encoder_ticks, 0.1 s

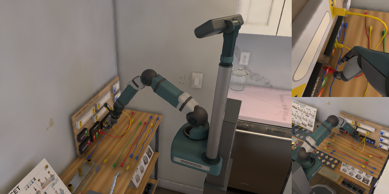R joints 10 57 87 12 98, 713 -80 917, 50 52 -70, 0 -80 -60, 16, tips 15 25 124, 15 68 125, 7 44 67. Torso joints 752. Camera -151 1131 1940, 36 -81 -47, -91 -41 0
2158,2698,3034,2189,3166,16,15,25,124,15,68,125,7,44,67,752

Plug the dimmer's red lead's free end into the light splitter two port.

2193,2622,3126,2150,3042,15,15,25,124,15,68,125,7,44,69,752
